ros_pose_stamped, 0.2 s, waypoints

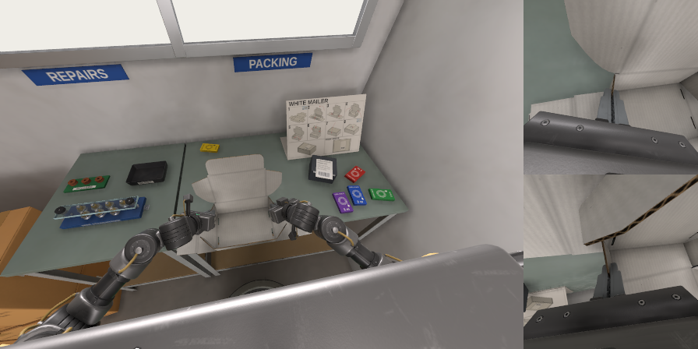R 451 -121 63, 62 28 -73, -33 94 8, 2. L 463 133 67, 60 -30 -74, -37 -93 8, 2. Base. Head -10 52. Camera 123 -13 714, 61 -11 -79, -18 -98 0
right_pose: {position: {x: 0.4509, y: -0.1212, z: 0.0631}, orientation: {x: -0.144, y: 0.919, z: 0.097, w: 0.355}}
right_gripper: {position: 0.0021}
left_pose: {position: {x: 0.4634, y: 0.1329, z: 0.0667}, orientation: {x: 0.918, y: -0.160, z: 0.348, w: 0.105}}
left_gripper: {position: 0.0021}
base: {forward: 0.0000, left: 0.0000, turn_left: 0.000}
head: {pan: -0.176, tilt: 0.909}

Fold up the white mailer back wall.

right_pose: {position: {x: 0.4524, y: -0.1278, z: 0.0607}, orientation: {x: -0.204, y: 0.900, z: 0.134, w: 0.360}}
right_gripper: {position: 0.0001}
left_pose: {position: {x: 0.4647, y: 0.1380, z: 0.0654}, orientation: {x: 0.901, y: -0.221, z: 0.348, w: 0.137}}
left_gripper: {position: 0.0000}
base: {forward: -0.0001, left: 0.0000, turn_left: 0.000}
